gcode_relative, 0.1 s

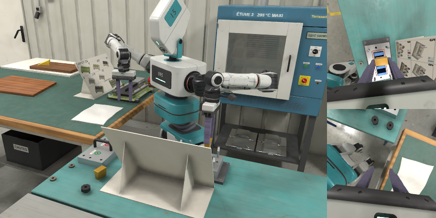R 300 -151 1066, 0 0 -100, 73 -68 0, 57. L 204 484 1061, 8 7 -99, 80 58 10, 47. Base. Camera 947 1294 1622, -50 -79 -37, -85 53 1

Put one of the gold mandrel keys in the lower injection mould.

T2 G91 G1 X0.2 Y-3.1 Z-12.9 A0.0 B0.0 C0.0 S36.9
